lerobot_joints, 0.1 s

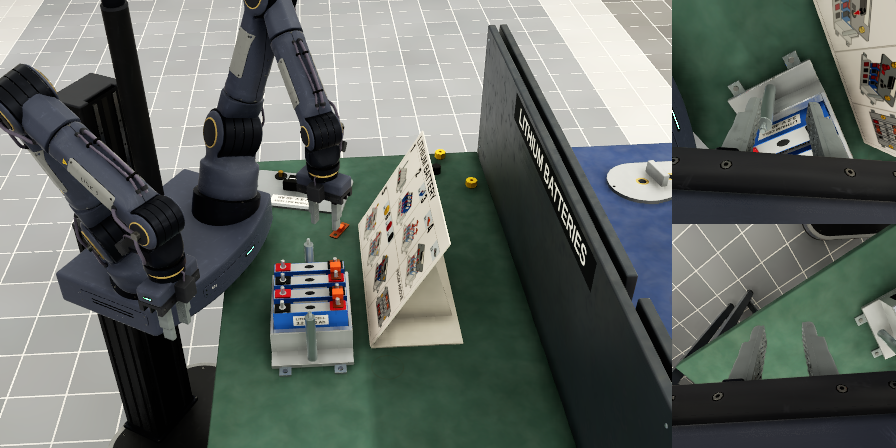R joints 23 -6 7 118 -21 64 -10, 305 -340 1095, 0 0 -100, -4 100 0, 33. L joints -29 18 -10 124 -22 47 -56, 339 129 1020, 0 0 -100, 100 -3 0, 43. Torso joints 584. Base. Camera 1061 -1100 2071, -40 70 -60, 88 47 -3
{"right_j1.pos": 23.4, "right_j2.pos": -6.3, "right_j3.pos": 7.4, "right_j4.pos": 118.2, "right_j5.pos": -20.7, "right_j6.pos": 63.9, "right_j7.pos": -9.7, "right_grip.pos": 30, "left_j1.pos": -29.1, "left_j2.pos": 17.9, "left_j3.pos": -10.0, "left_j4.pos": 124.0, "left_j5.pos": -21.6, "left_j6.pos": 47.2, "left_j7.pos": -56.3, "left_grip.pos": 39, "t1.pos": 584.2, "forward.pos": 0.0, "left.pos": 0.0, "turn_left.pos": 0.0}

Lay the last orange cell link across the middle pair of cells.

{"right_j1.pos": 23.4, "right_j2.pos": -6.3, "right_j3.pos": 7.4, "right_j4.pos": 118.2, "right_j5.pos": -20.7, "right_j6.pos": 63.9, "right_j7.pos": -9.6, "right_grip.pos": 30, "left_j1.pos": -23.0, "left_j2.pos": 14.9, "left_j3.pos": -13.2, "left_j4.pos": 130.1, "left_j5.pos": -24.8, "left_j6.pos": 41.6, "left_j7.pos": -61.9, "left_grip.pos": 39, "t1.pos": 584.2, "forward.pos": 0.2, "left.pos": 0.2, "turn_left.pos": 0.0}
